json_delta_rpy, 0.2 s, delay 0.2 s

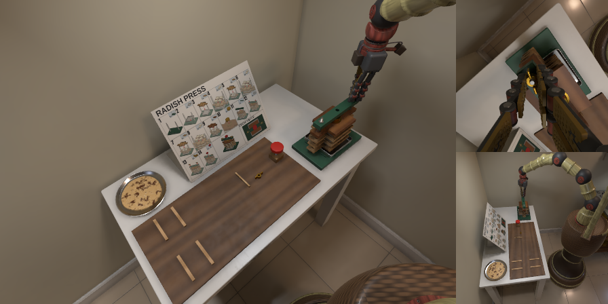R 751 -68 204, 1 0 -100, -100 -3 -1, 14. Camera 47 335 801, 62 6 -78, -1 -100 -8

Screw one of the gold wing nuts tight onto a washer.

{"arm": {"position": {"x": 0.0, "y": 0.1, "z": 0.0}, "rotation": {"roll": 0.0, "pitch": 0.1, "yaw": -10.4}, "grip": 0.08}}
